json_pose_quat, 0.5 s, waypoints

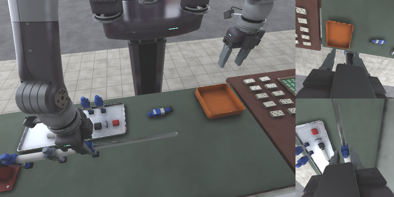R 532 -294 959, 1 0 -100, 100 1 1, 37. L 351 234 1054, 1 0 -100, 0 -100 0, 56. Base. Camera 733 -126 1390, -62 9 -78, 16 99 -2
{"right": {"position": [0.532, -0.294, 0.959], "rotation": [0.003, 0.705, 0.709, 0.001], "gripper": 0.037}, "left": {"position": [0.351, 0.234, 1.054], "rotation": [0.001, -1.000, 0.000, -0.003], "gripper": 0.056}, "base": [0.000, 0.000, 0.000]}

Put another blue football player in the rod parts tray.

{"right": {"position": [0.532, -0.294, 0.940], "rotation": [0.005, 0.702, 0.712, 0.000]}, "left": {"position": [0.350, 0.234, 1.054], "rotation": [0.000, -1.000, 0.000, 0.000]}}
